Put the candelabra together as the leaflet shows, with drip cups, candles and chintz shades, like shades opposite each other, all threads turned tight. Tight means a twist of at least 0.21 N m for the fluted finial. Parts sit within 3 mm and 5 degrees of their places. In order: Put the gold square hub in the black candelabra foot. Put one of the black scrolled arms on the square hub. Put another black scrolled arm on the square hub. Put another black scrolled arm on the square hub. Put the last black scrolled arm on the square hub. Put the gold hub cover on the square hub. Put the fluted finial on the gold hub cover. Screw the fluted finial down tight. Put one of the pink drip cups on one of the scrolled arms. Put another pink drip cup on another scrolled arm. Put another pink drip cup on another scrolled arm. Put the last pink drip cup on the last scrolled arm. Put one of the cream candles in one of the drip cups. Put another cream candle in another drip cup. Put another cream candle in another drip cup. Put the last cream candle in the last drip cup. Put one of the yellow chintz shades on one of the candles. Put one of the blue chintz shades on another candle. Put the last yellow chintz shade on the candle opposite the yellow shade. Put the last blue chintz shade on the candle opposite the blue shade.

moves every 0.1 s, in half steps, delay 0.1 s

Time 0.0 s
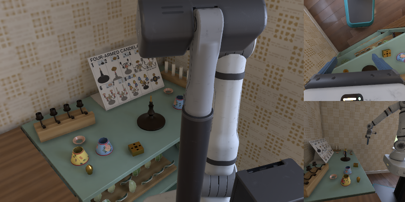C534 R551672480500600499404500470110e549561403

hold
B500500497
B498500489
B496500475
B494500459
R502500499 B493500443
R503500501 B491500428
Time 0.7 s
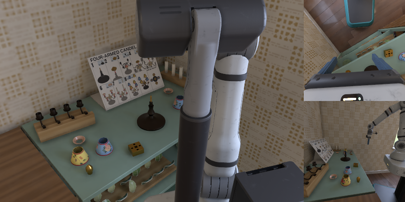C534 R556672478500600499403500475110e550561402

B489500415
R502500499 B488500404
R502500499 B487499393
R502500499500502500500 B487499385
R502500499 B487499379
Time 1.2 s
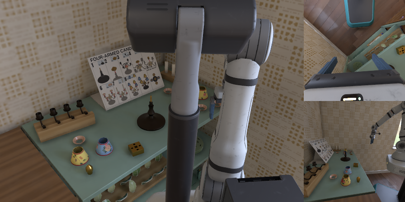C534 R579672470500600499400500496110e556561397

B487498377
B488498377
B487499379
B488498386
B490497394
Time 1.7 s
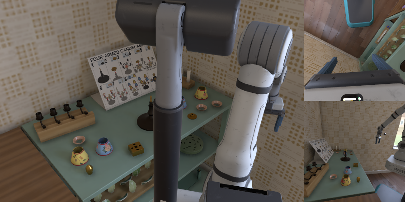C534 R605672452500600500403500524110e563561389

B489498403
B491497415
R501500502 B494495432
B494497448
R494498500
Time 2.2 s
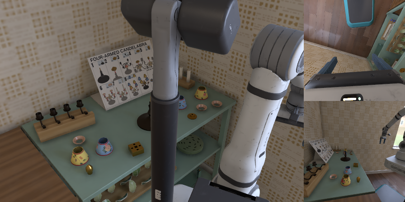C534 R622672437499600500410499544110e567561382

R496500501500498500500 B502495480
B512495488
R499500503 B523495495
B534496504
B541498512
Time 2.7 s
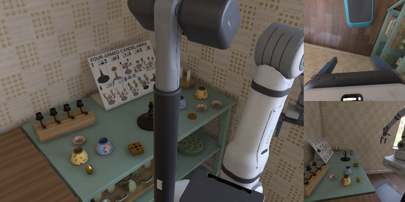C534 R630672438499600500413499549110e572561385

B546498514
B548499514
R500500500 B548499514
B544500514
B537500514
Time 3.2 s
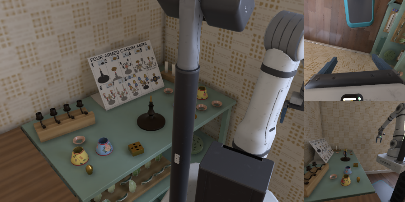C534 R642672460499600500413499549110e585561409

B527500514
B516500514
hold
hold
hold
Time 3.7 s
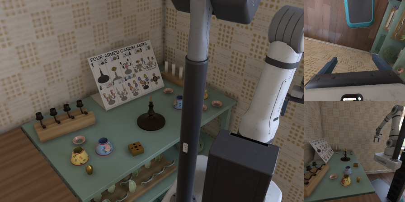C534 R645672468499600500412499548110e589561415

hold
hold
hold
hold
B500500501
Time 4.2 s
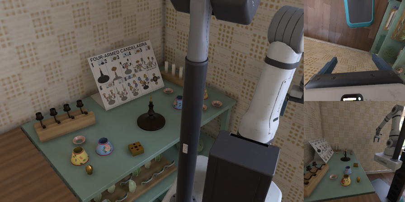C534 R645672468499600500412499547110e589561416

B502500507
B505500516
B507500528
B510500540
R498500501 B512501553
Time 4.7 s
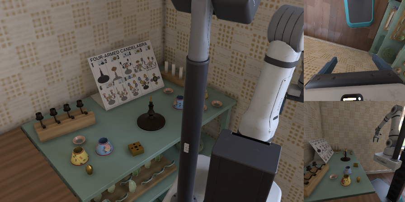C534 R643672473499600500410499544110e589561418

B515501566
B516502577
R500500500 B519502586
R499500503 B521504595
B523504603
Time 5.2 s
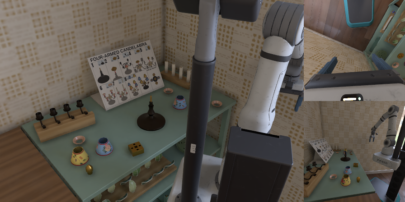C534 R633672490499600500405499530110e588561426

R498500501500498500500 B524505612
B525507613
B526508615
B525508616
B527511612
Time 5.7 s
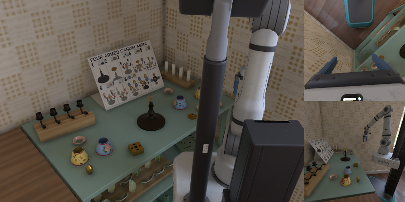C534 R606672515499600499400499499110e583561440

B527512606
B524509599
B524513591
B525516580
B521512575
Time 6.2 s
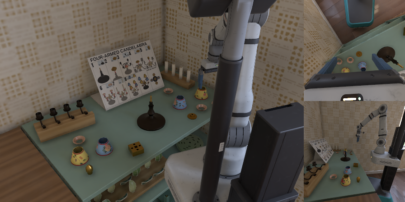C534 R563672534500600499407500462110e569561457

B520514573
R500500500 B520518563
B515515559
B513516553
B511519542
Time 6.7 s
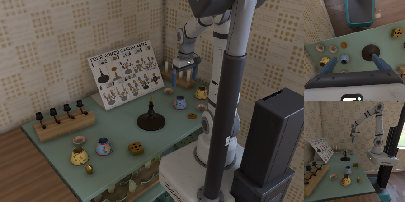C534 R539672538500600499418499443110e560561464

R492502501 B507518537
R508498499500502500500 B505519530
B503521521
B500520513
hold
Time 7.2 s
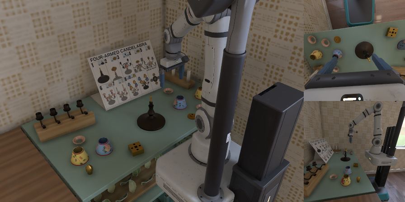C534 R526672539501600499423500436110e554561467

hold
hold
hold
hold
R502498499
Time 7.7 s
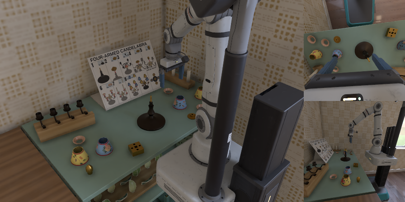C534 R526672538500600499424500436110e554561467

hold
hold
hold
R487512488 B500500500
R469528473497502499466
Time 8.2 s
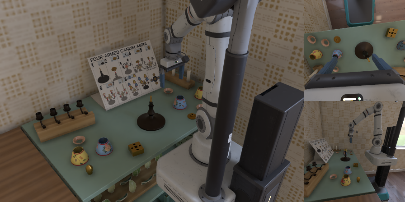C534 R526672538500600499424500436110e554561467

R448546455492504494500
R438558443488506489500
R430566433483510487500
R427568430480512486500
R427566430478512484500
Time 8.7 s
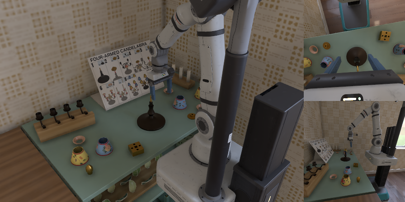C534 R512685525508599490420500440080e547563473

R427566430476512485500
R426568428475514488500
R426568428475514488500
R426568428476512487500
R427566430477512489500
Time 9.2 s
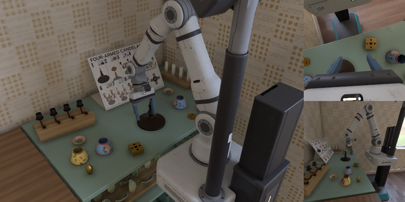C534 R492704505520592467414501450076e522574487

R434568432478512491500
R447568438483510493500
R466558452489506498500
R484544467
R497522484
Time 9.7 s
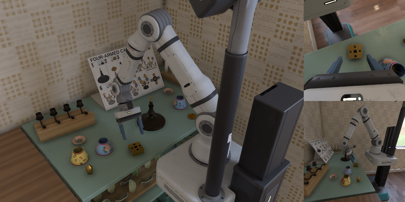C534 R482718492523586455411500455076e506585492

hold
R498500501500500500500
hold
hold
R504512494
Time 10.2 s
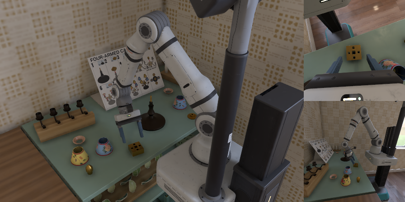C534 R481720491523586455411500455076e504587492

R510528486500500500493
R514542478
R514544478
R511538482
R508528487
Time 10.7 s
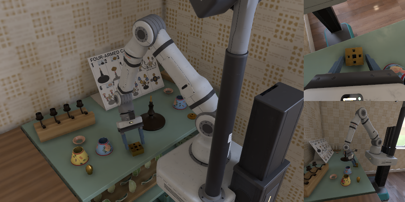C534 R484728487523586455411500455069e500590493

R504514492
hold
hold
R500500500500500500460
R500500500500500500460
R500500500500500500460
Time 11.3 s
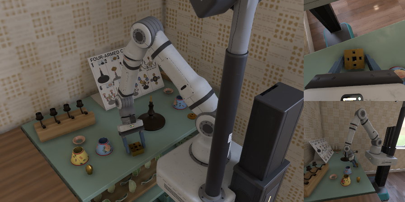C534 R485730486523586455411500455069e498592494

R500500500500500500460
R500500500500500500490
R500500500500500500490
R500488500500500500490
R501468502
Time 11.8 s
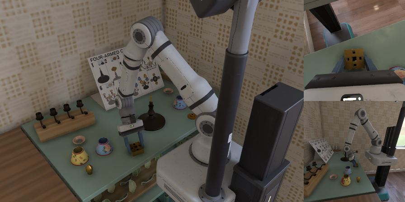C534 R485731486523586455411500455056e498592494

R505440513
R511420532500496500500
R517410554500494500500
R521412567500492500500
R526418576500492500500
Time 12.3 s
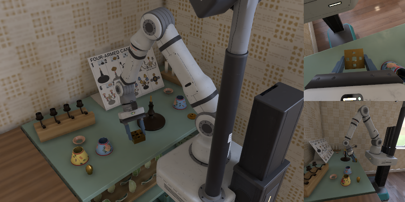C534 R487712495524587456412500452056e511581491

R528426581500492500500
R527428584500492500500
R527430584499492498500
R527430584499490498500
R527430584500490500500
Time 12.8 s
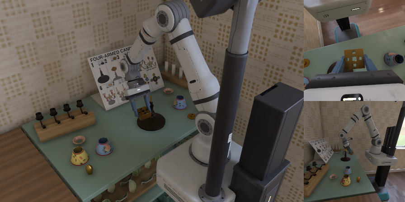C534 R494695515527586458416500446056e522577493

R528430586500492500500
R530432585500492500500
R527452584500492500500
R524484576500494500500
R520514557499496498500
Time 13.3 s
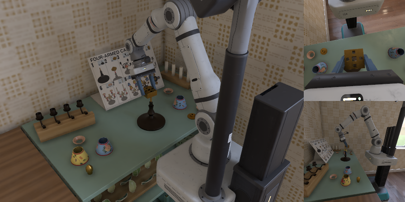C534 R500683536529587460420499441056e527577498

R509528531
R501524510
hold
hold
hold
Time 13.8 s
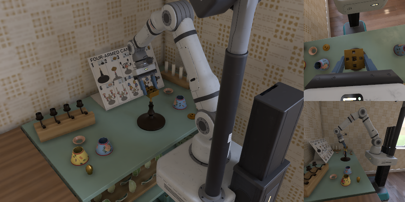C534 R502687540530586460420500440056e526580502

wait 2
R501500497
R501502497
R501506497
R500508500
R500510500
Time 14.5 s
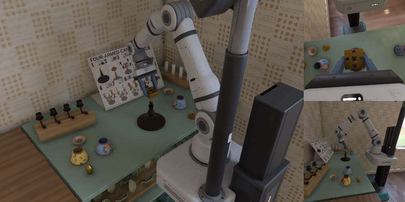C534 R502689540530586460420500440056e525580503

R500508500
R500508500
R500508500
R500508500
R500508500
